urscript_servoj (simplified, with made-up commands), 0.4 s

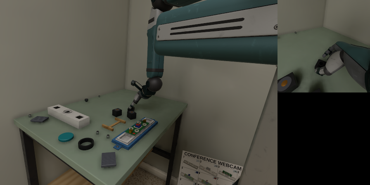R joints 8 77 109 -54 46, 561 -34 836, 36 39 -85, 73 -68 0, 31, tips 15 15 125, 15 78 126, 6 43 74. Torso joints 837. Base. Camera -107 387 1133, 79 -55 -26, -55 -83 8
servoj([0.1372, 1.3448, 1.9060, -0.9380, 0.8047])
rq_move(173)
set_thumb([0.015, 0.015, 0.125])
set_index([0.015, 0.078, 0.126])
set_middle([0.006, 0.043, 0.074])
set_torso([0.837])
set_base([0.000, 0.000, 0.0000])

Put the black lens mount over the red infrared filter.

servoj([0.1377, 1.3984, 1.8631, -0.9543, 0.8142])
rq_move(174)
set_thumb([0.015, 0.016, 0.125])
set_index([0.015, 0.079, 0.126])
set_base([0.000, 0.000, 0.0003])
